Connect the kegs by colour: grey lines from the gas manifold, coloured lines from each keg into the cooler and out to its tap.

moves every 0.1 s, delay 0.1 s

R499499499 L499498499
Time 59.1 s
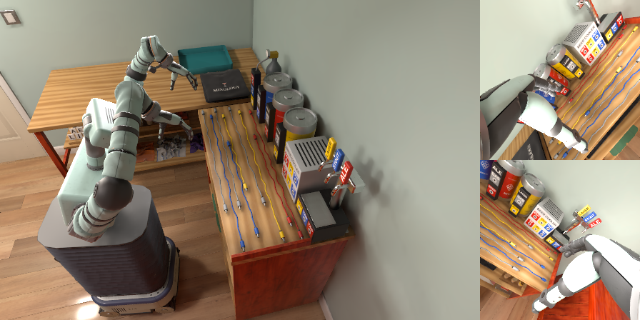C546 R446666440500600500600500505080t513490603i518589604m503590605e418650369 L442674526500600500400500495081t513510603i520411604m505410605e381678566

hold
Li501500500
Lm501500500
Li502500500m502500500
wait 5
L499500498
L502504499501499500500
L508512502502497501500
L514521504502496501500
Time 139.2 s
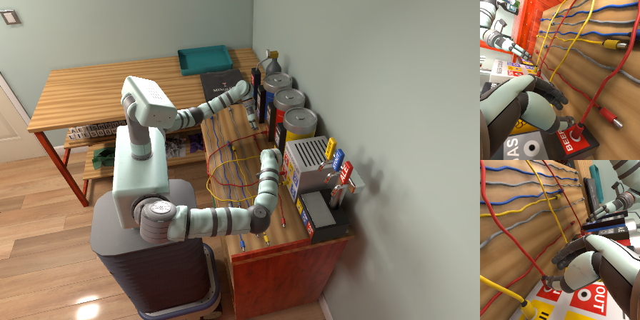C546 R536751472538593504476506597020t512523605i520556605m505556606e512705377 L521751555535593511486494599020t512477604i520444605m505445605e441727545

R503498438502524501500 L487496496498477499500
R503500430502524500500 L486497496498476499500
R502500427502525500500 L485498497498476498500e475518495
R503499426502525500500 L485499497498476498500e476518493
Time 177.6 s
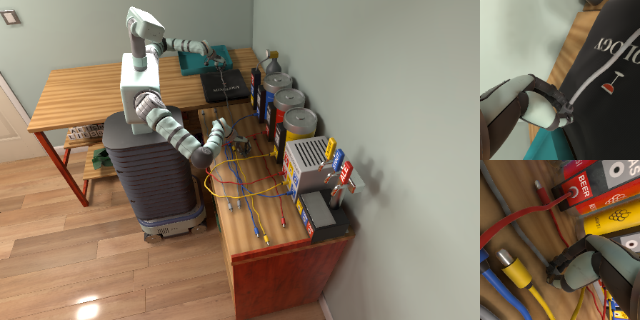C546 R506775530514595471597493523009t512527604i520549607m505549604e461718465 L471745694494595531402500480011t513473605i520450606m505450604e381706700

Rt504524491i497483493
Rm500490496
hold
R498498499
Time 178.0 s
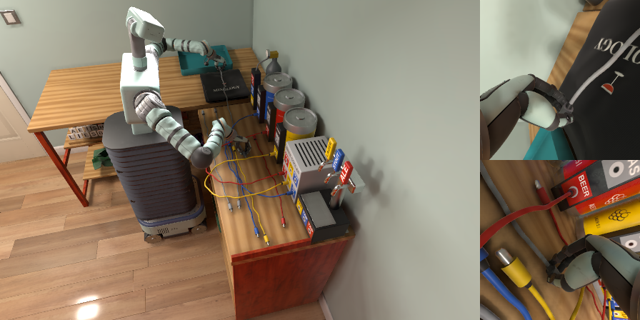C546 R506775529514595471597493523009t512527604i523548606m506549604e461718465 L471745694494595531402500480011t513473605i520450606m505450604e381706700

R498490498e503491499 L500498498
R500472498 L500498495
R500455497t504518494i495487495m499493497 L501498491
R499448495t505519494m499492497 L502498483
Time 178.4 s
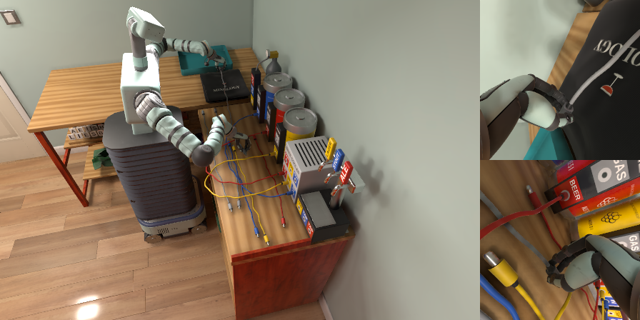C546 R506764529513595471597494523009t511527604i523548606m506550605e462711463 L472745692494595531402500480011t513473605i520449606m505450604e382707700

R500445493500499500500t505521492i494485494m499491496 L504497476500501500500
R502444490500494500500t505524490i495484493m499491496 L506494469500506500500
R502444489499489501500t505525490i496483493m499491496 L508492463500512500500
R501448488499483500500 L507489460500518500500
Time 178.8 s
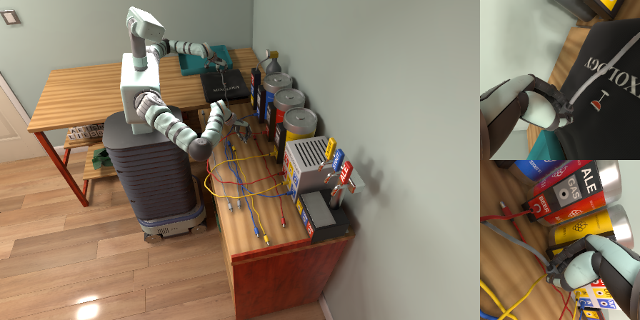C546 R507740525515595472595494532009t513527605i524548606m505549605e460696457 L475744679496595532401500489011t513473605i520449606m505450604e389710699

R501455488499477500500 L506486459500523500500
R501470488499475501500i491483492m500490495 L506485459500525499500t502481492i498510496m499509495
R501485488499474501500 L507485460500526499500t502479491i498512496m499510495e515506496
R502494487499474500500 L507486461500526500500t502477490i498513495e518507495
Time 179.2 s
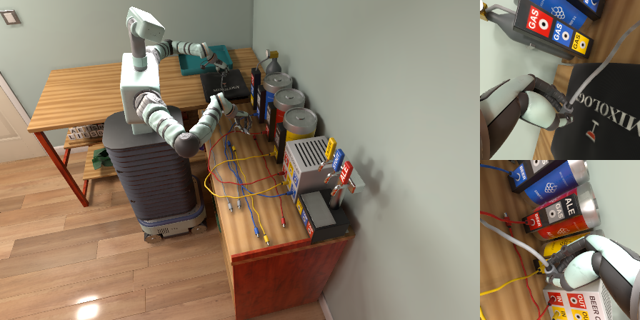C546 R508727520524594477577496564009t513526605i525546606m506549605e449683447 L478738661509594532403501525010t513473604i520450606m505450604e395711698

R502498487499474500500 L507486460500527500500m500510495
R502499488499473500500 L507485460499527500500
R502499488499473500500 L506486461499526500500
R502501488499474500500 L506490462500526500500
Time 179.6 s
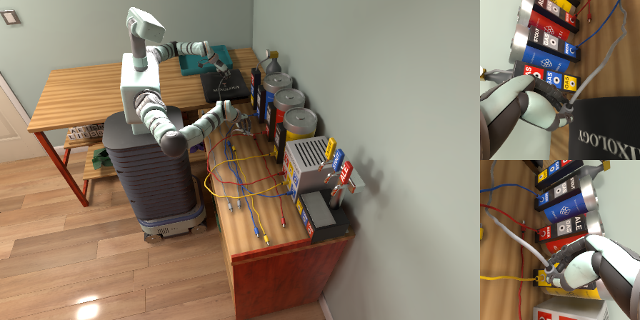C546 R509727515531594487545497589009t513526605i525547606m506549605e440677443 L482732644521594526421500561010t513472604i521450606m506450604e404712695

R503503488499474500500 L508497463500526500500
R508508491499474499500t505526489i491482491 L512512468500526499500e521522483
R512513494499474499500 L516526475500526499500t501480492i497511496m499509496e516530480
R516516498499474500500e523528510 L519537485499526500500t502478491m499510496e511530480
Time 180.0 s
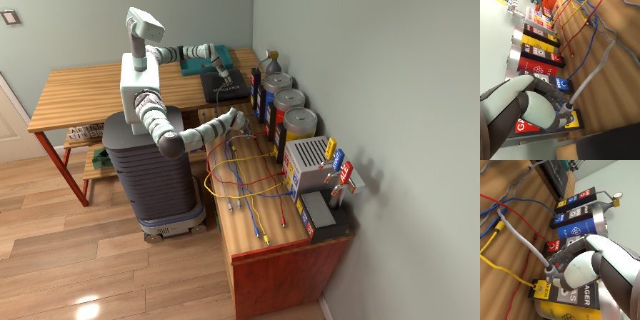C546 R513731511535594499508498600009t513526605i523547606m506548605e442681443 L487738629530594517451500587010t513473604i521450606m506450604e413720688

R519517502499474500500i494482492m499492496e528531515 L520542494500525500500t502477490i497512495m499510495e509527480
R520516504499478500500 L520544501500521499500
R519516505499484500500 L520543505500516499500
R518514505499491499500i499483493m499493497 L519537506500509499500
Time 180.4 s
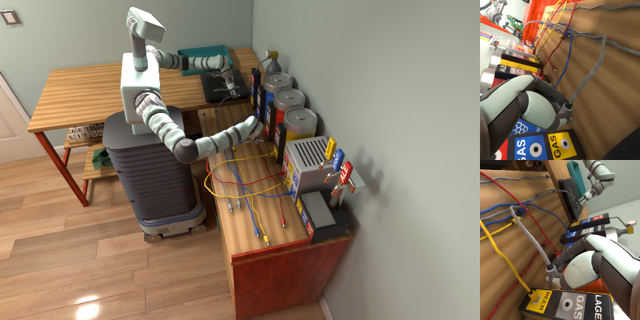C546 R522739512532594510475499597009t515526605i516549607m506547604e453694450 L497757628533594506481501598010t513472604i520450606m506450604e417730679

R516510505 L517529505501503499500
R511504504 L511516504
R506501502t500525489i502483493 L506505503
Lt502480492i499510496m499509496
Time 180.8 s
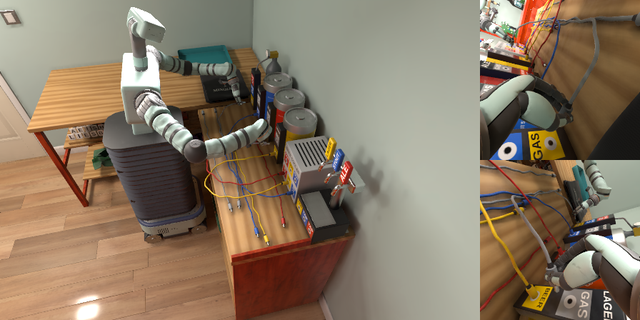C546 R528743514533594510473499596009t517527604i516550607m505547604e458698455 L503766629534594505484500599010t513472604i520450606m506450604e419733675

R499498500t498525490i501482493 Lt501484494i499508497m499507497
hold
Rt500524490i496481492
hold
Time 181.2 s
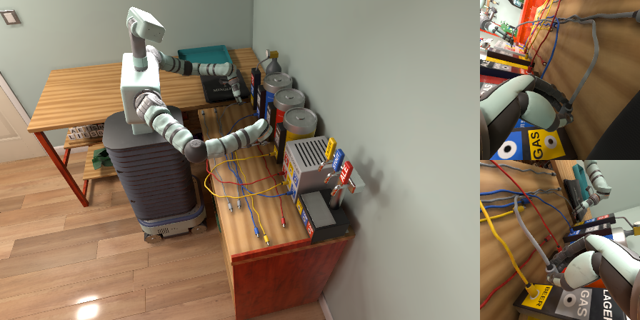C546 R528743514533594510473499596009t513528604i520549607m506549605e458698455 L503766629534594506484500599010t513473604i520450605m505450604e419733675

hold
R499498501 L499498501
hold
R498498501 L499499501
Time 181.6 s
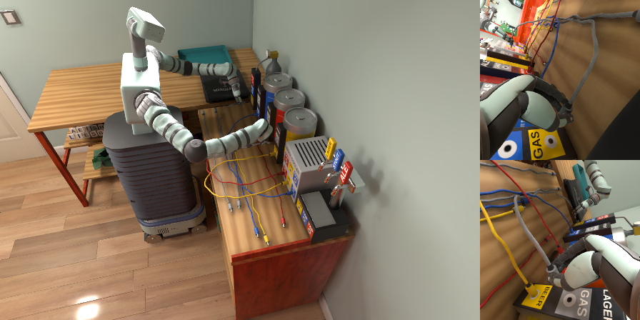C546 R528743514533594510473499596009t512528604i517550607m506549605e458698455 L503766629534594506484500599010t513473604i520450605m505450604e419733675

hold
hold
hold
R505497502500501498500 L505498502500499499500
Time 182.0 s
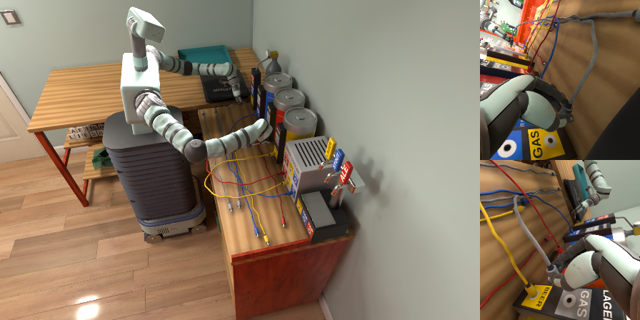C546 R528743514533594510473500596009t512528604i517550607m506549605e458698455 L503766629534594506484500599010t513473604i520450605m505450604e419733675

R511497503501502495500 L512499504501498497500
R512497504501503494500 L515499505501497497500
R512498504501503494500 L515499504500497497500
R511497504501502496500 L512498503
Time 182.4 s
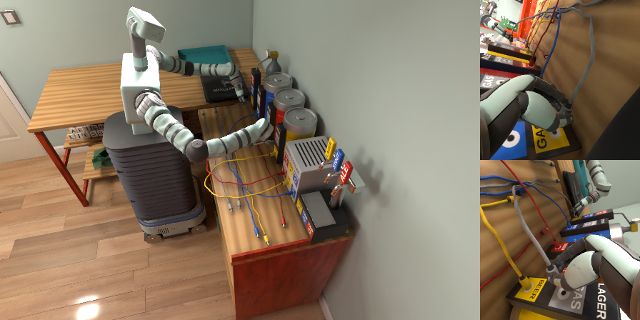C546 R534742515540591510477500597009t512528604i517550607m506549605e459700456 L510767631537593508480500598010t513473604i520449606m505450604e422733673

R509498503 L509498503
R507498502 L507498503
R505498502 L506498502
R506498502 L506498502501500499500
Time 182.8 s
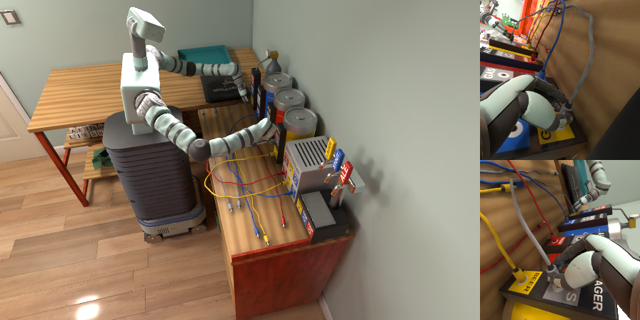C546 R538742516541590510477500597009t512528604i517550607m506549605e462701459 L514766632538592508480500598010t513472604i520449606m505450604e425732671

R507498503 L506498502t500483494i498510497m500508496
L506499502t500481493i498511497m499509496
Lt499479492i498512496m499510495
Lt498478491i497513495m499511495
